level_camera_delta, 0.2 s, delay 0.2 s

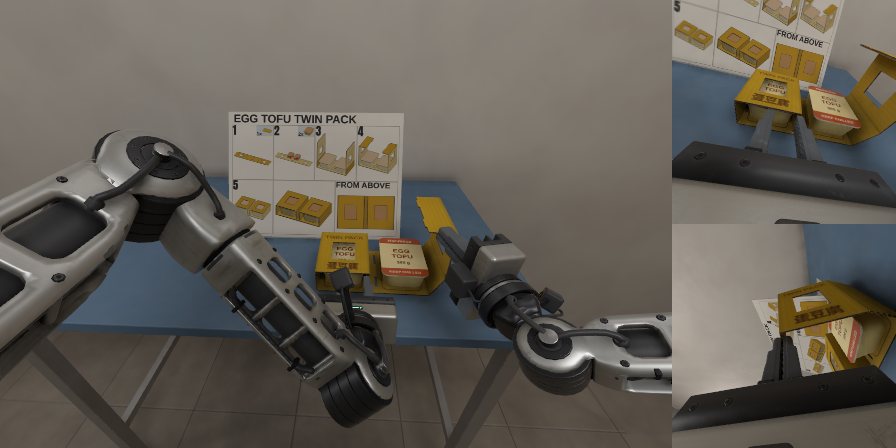R 180 271 373, -19 -1 98, -3 100 0, 2. L 33 361 356, 6 26 96, 100 0 -6, 29. Base. Camera 417, 0 55 83, 100 0 0

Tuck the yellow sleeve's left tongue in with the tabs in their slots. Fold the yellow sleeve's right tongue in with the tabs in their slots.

R451511502497500456498 L413466515492500494522 B500500500
